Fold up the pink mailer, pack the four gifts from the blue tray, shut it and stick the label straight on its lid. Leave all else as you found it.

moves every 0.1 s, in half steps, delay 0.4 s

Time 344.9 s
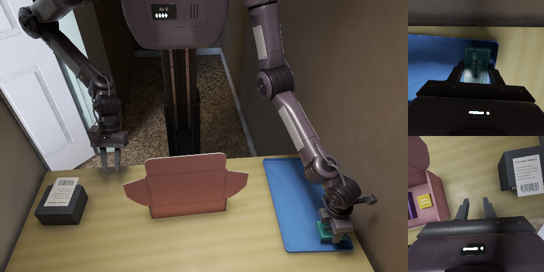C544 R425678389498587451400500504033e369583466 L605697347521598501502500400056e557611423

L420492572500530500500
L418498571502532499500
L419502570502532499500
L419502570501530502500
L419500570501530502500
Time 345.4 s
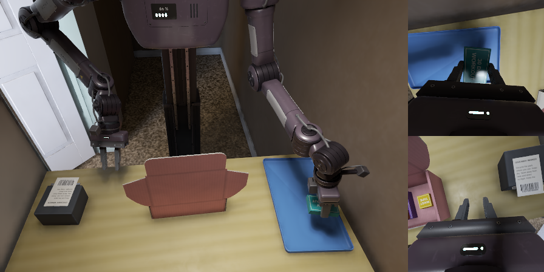C544 R425678389498587451400500504033e369583466 L592679359521598496484500401056e552617446

L417500569500532500500
L415500563500532500500
L410500554500532500500
L403500537500532500500
L398500522501532502500
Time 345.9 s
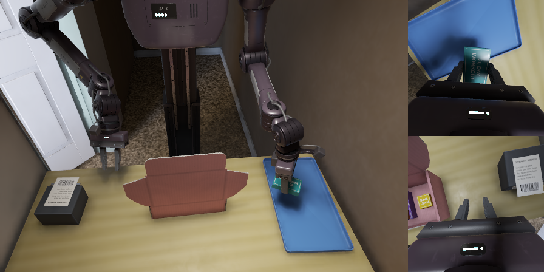C544 R425678389498587451400500504033e369583466 L570679378519598491456500410056e548615472

L395502506501532502500
L394502492501532502500
L394502484500532500500
L393500480500532500500
L395500481500530500500
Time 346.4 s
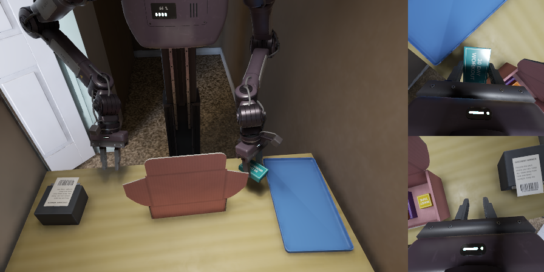C544 R425678390498587450400500504033e369583466 L546679391516598485432500426056e560609483

L393500480501530502500
L393500482501532502500
L391498482501532502500
L393498482500530500500
L400500484498528501500
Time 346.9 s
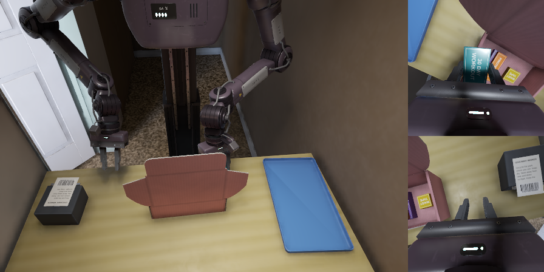C544 R425678389498587451400500504033e369583466 L514680388511598481412501453056e567613463

L422500487499522503500
L449498493501516502500
L477498499
L496498501
hold
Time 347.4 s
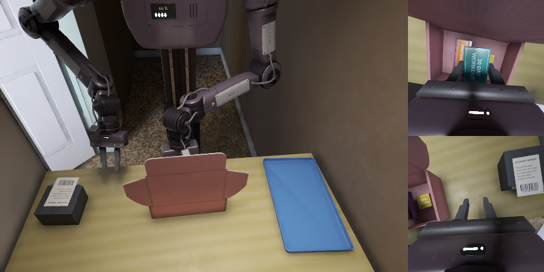C544 R425678389498587451400500504033e369583466 L484680383505598479402501480056e553617447

hold
hold
hold
L501512502
L501532502
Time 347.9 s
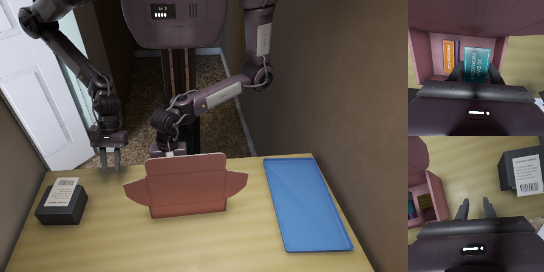C544 R425678389498587451400500504033e369583466 L477680382503598480401500487056e548618445

L503556501
L503574501e484502503
L501568504
L501550502
L501530504
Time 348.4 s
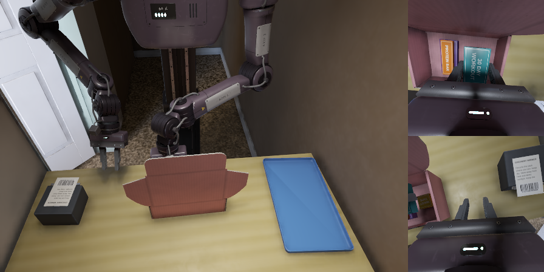C544 R425678389498587451400500504033e369583466 L477686382503598480401500487056e547618445

L503514503498500501510
L501504502500500500509
L503500501500500500500
hold
hold
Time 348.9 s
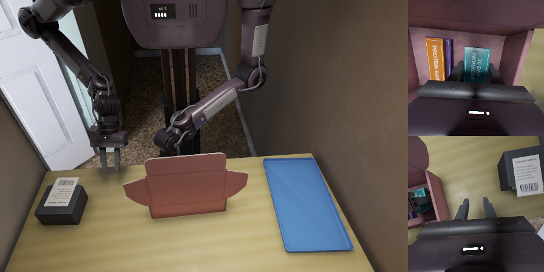C544 R425678389498587451400500504033e369583466 L477700382503598480401500487056e543618446

hold
L501498502
hold
hold
L501480502
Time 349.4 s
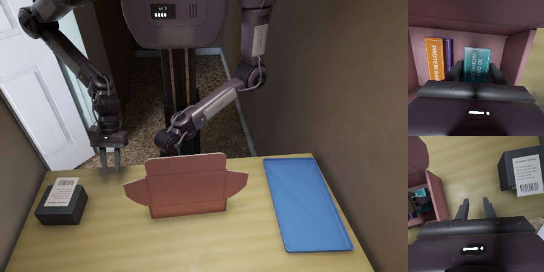C544 R425678389498587451400500504033e369583466 L477701382503598479401500487065e543618446

L501458502
L503432501
L503414501
L501426502
L501452504
L503476501
L503492501
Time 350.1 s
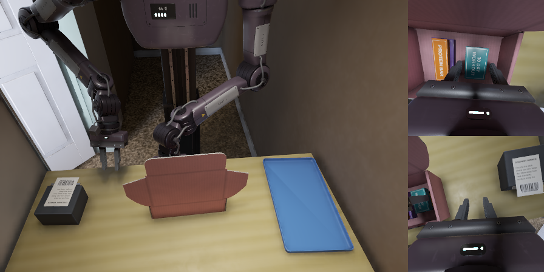C544 R425678389498587451400500504033e369583466 L477692382503598479401500487065e546618446

hold
hold
hold
hold
L503500501
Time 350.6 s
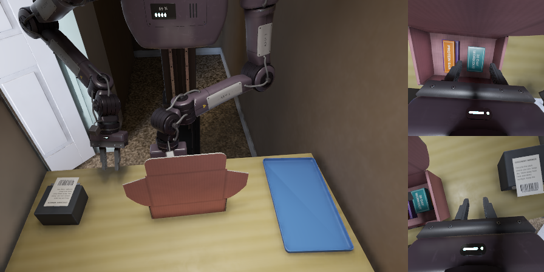C544 R425678389498587451400500504033e369583466 L477680382503598479401500487065e549618444

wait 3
B492500500
B477500500
B462500501
B452499501
B447499500
B447499500
B454500501
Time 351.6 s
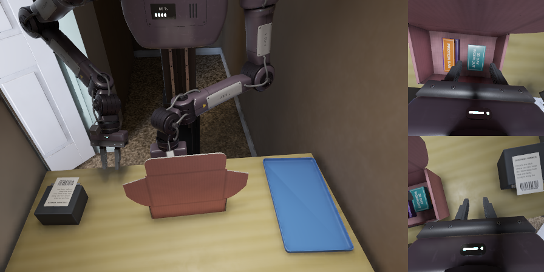C544 R425678391498587451400500504033e369583470 L477681383503598480401500487065e549618449

B465500501
B480500500
R504502492500500500500
hold
hold
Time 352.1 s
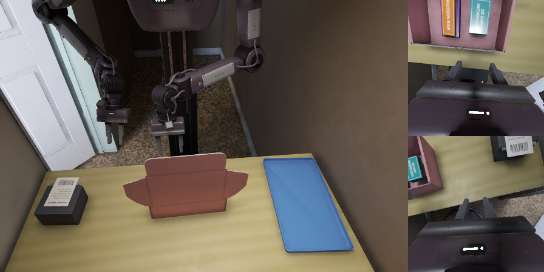C544 R421677422498587450400500504033e365583497 L473680415503598479401500487065e545618476

hold
hold
hold
hold
hold
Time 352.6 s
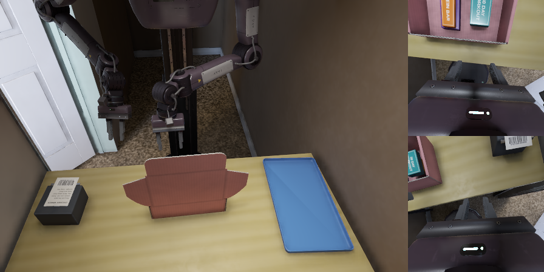C544 R421678425498587450400500504033e365583502 L473681418503598480401500487065e544618481

hold
hold
hold
Le491502505
hold
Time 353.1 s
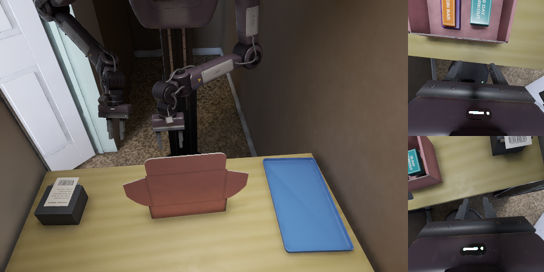C544 R421678426498587450400500504033e365583502 L473680419503598479401500487065e544618481

Le481502506
Le475502508
Le475502508
L503500501500500500468e477502505
R505494496499498503500 L506496498500502500500e484502509
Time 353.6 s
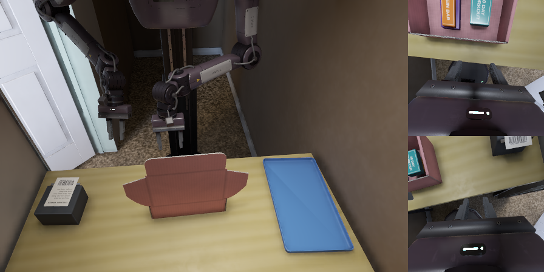C544 R421678426498587450400500504033e365583502 L473680418503598479401500487065e543618482

R508490487500494506500 L511492496501508502500
R514482472500486515500 L522486489502516506500
R522472457501480523500 L534480481505524509500
R525466448502478525500 L539474477505528509500
R525466446502476525500 L541472476505530509500
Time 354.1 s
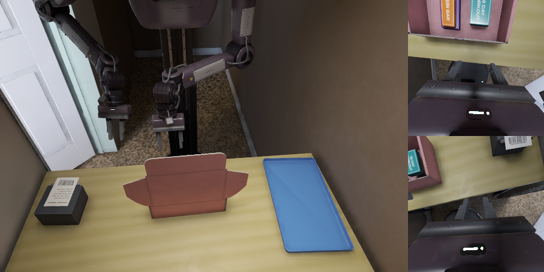C544 R421678426498587450400500504033e365583502 L473680418503598480401500487065e537619485

R523466447500476527500 L543472476506530511500
R522466445500476527500 L543474476506530511500
R522466445502476527500 L543474478504532507500
R525466446502474527500 L545472477504532505500
R525466448502474525500 L547472477503532503500
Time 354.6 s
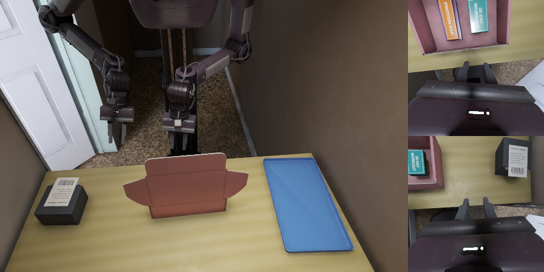C544 R426670413490586450403481485033e368592494 L481674412491598485401493510033e535618495

R524468450503472522500 L547472477501532502500
R523470455506470519500 L547472477500532500500
R523472461507470515500 L547472477499532496500
R522474464508468512500 L547474477496532495500
R521478468510468512500 L545474475496530495500
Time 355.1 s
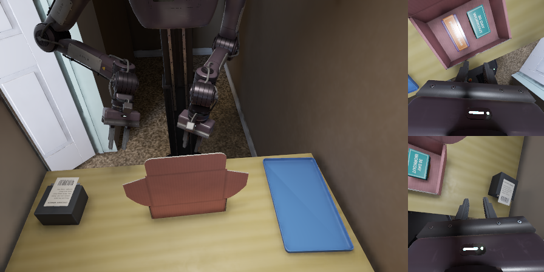C544 R432661397481584448417458463033e372599470 L493667405481598494409485539033e524617497

R520480471511468509500 L545474475496530493500
R518482471513468506500 L545474475493532492500
R517484476513468506500 L545476477491530490500
R516482478513468506500 L543478478490528488500
R514484479514468506500 L541478478490528488500
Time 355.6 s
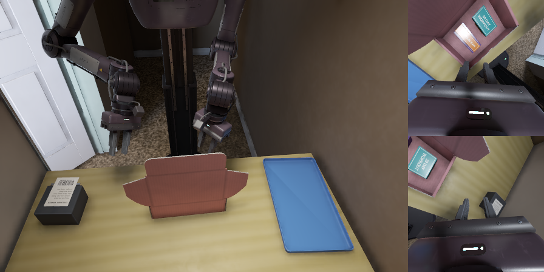C544 R437655386484585450439452437033e379604470 L506660398482598498425488565033e521618488

R516484478514468506500 L541478476490528488500
R516484478514468504500 L541478476489528487500
R514486479514468504500 L539478477489528487500
R514486479514468506500 L539476477490528488500
R514486477514470506500 L538476475490528488500
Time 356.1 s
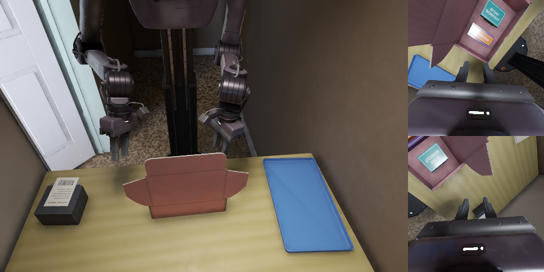C544 R441651379493590457463458417033e399615478 L517654391490599494445499583033e525618482

R517488469514470504500 L537482465488528489500
R522494457514470504500 L532490450490526488500
R521500455509476503500 L521498449493518492500
R516506459504488501500 L510506459
R509506476 L502506479
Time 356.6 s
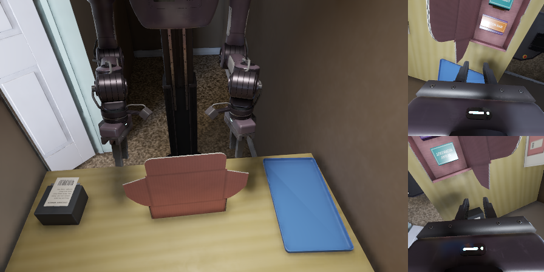C544 R445647371500596471495471404033e418618470 L529647383500599485473514595033e530618478

hold
L497496505
hold
hold
hold
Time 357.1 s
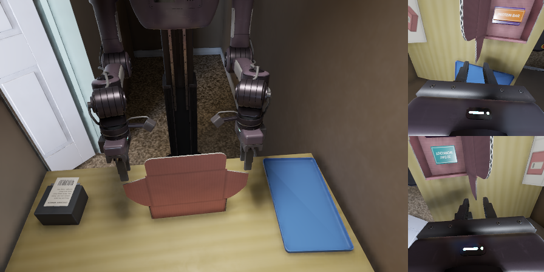C544 R450648360503598480513480403033e427616457 L534648371503598480487520597033e534616469

L500500500500502500500
L498500501
hold
hold
L499498503
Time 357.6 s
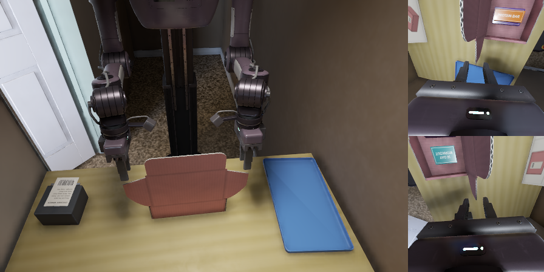C544 R450647360503598479512479403033e427616457 L533647371503598480487520597033e534616469

hold
R500502500503500501500 L498502501
R504514499507500502500 L497514499506500500500
R508528499513500502489 L495528497513500502489
R508542498520500502500 L495542497520500504500
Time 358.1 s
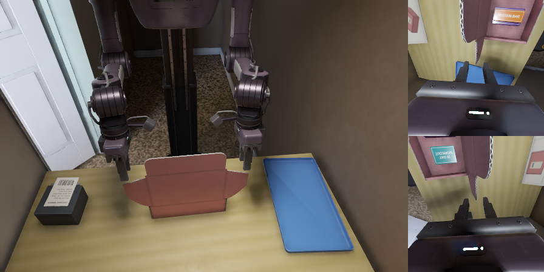C544 R450647360503598479512479403033e427616457 L533648371502598480488520597033e534616469

R506550498524500503500 L495550497524498503500
R504540501520500504500 L496540499520498502500
R503522503511500503500 L496522501511500503500
R499508504504500501500 L499508504
L500500506502500499500
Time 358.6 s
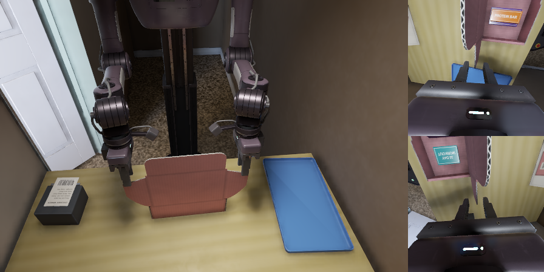C544 R451654360502599489512489401033e428615452 L532654370501599489488511599033e533615465

R499498504
R501498502500500500478 L501498502500500500478
hold
hold
hold
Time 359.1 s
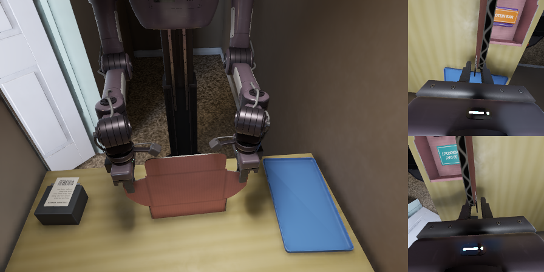C544 R452660359500600500513500401022e430613448 L532660369500600500487500599022e533613460

hold
hold
hold
hold
hold
